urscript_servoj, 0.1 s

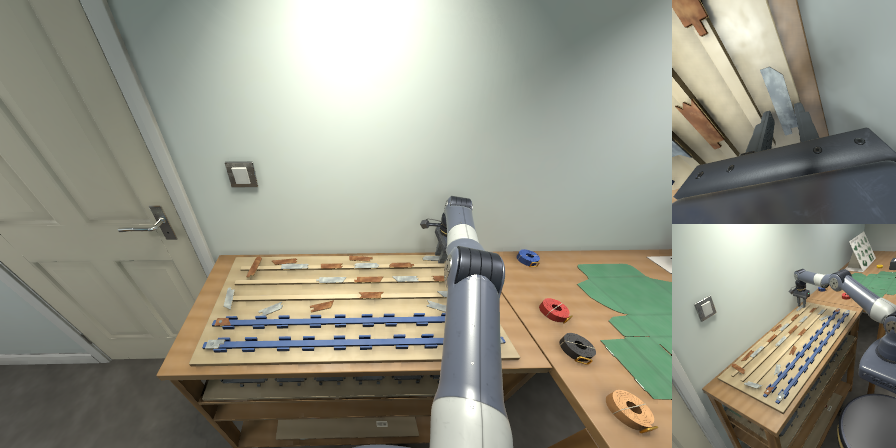R joints 13 77 15 0 85 -107, 735 -157 29, 4 0 -100, 100 6 4, 32. Torso joints 483. Base. Camera 29 162 674, 80 8 -59, 10 -99 0
servoj([0.2311, 1.3496, 0.2637, 0.0070, 1.4876, -1.8628])
rq_move(182)
set_torso([0.483])
set_base([0.000, 0.000, 0.0000])

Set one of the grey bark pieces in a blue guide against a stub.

servoj([0.2307, 1.3522, 0.2658, 0.0073, 1.4816, -1.8624])
set_base([0.000, 0.000, 0.0002])
